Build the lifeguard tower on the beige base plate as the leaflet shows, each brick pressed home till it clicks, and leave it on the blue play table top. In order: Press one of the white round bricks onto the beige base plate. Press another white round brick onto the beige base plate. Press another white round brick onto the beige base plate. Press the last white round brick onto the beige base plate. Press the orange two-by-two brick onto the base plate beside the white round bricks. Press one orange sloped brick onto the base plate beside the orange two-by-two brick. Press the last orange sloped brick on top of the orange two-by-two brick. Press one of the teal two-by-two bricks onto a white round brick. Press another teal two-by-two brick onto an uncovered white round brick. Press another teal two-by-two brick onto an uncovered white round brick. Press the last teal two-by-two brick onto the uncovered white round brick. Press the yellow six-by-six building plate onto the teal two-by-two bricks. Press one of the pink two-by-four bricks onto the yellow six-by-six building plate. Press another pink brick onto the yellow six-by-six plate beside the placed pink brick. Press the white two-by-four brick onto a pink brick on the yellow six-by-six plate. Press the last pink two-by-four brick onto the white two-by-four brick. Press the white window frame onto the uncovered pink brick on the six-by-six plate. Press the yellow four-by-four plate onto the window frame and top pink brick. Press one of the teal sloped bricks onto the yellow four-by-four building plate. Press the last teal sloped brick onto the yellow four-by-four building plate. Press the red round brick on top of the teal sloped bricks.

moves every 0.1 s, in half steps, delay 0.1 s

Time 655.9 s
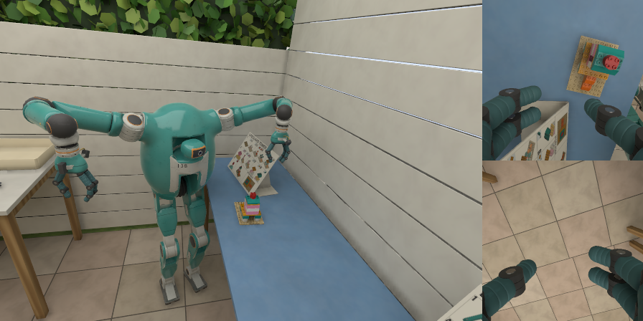C525 R374625426500600501600500498050t500466645i512533646m488533646e321572478 L553625529500600500406500465041t500530646i512472646m488471646e560574603

done
